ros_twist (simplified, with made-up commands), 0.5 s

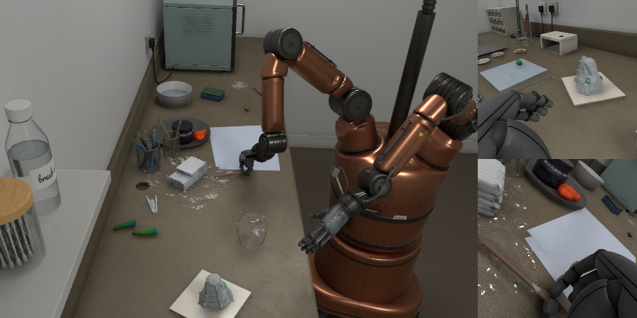R 194 -490 9, 10 -19 -98, -84 -54 2, 1, tips 15 28 90, 16 45 92, 6 37 55, -8 35 49. L 549 -236 117, -7 -70 -71, -100 9 1, 81, tips 12 19 99, 18 -97 100, 3 -98 101, -11 -98 98. Camera 1496 -216 957, -81 -18 -56, -25 97 4

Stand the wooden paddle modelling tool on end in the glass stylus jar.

right_twist: {linear: {x: 0.000, y: 0.001, z: 0.047}, angular: {x: 0.00, y: 0.00, z: 0.00}}
right_gripper: {position: 0.000}
right_thumb: {thumb_x: 0.000, thumb_y: 0.000, thumb_z: 0.000}
right_index: {index_x: 0.000, index_y: 0.000, index_z: 0.000}
right_middle: {middle_x: 0.000, middle_y: -0.001, middle_z: 0.003}
right_ring: {ring_x: 0.000, ring_y: 0.000, ring_z: 0.002}
left_twist: {linear: {x: 0.000, y: 0.000, z: 0.000}, angular: {x: 0.00, y: 0.00, z: 0.00}}
left_gripper: {position: 0.080}
left_thumb: {thumb_x: 0.000, thumb_y: 0.000, thumb_z: 0.000}
left_index: {index_x: 0.000, index_y: 0.000, index_z: 0.000}
left_middle: {middle_x: 0.000, middle_y: 0.000, middle_z: 0.000}
left_ring: {ring_x: 0.000, ring_y: 0.000, ring_z: 0.000}
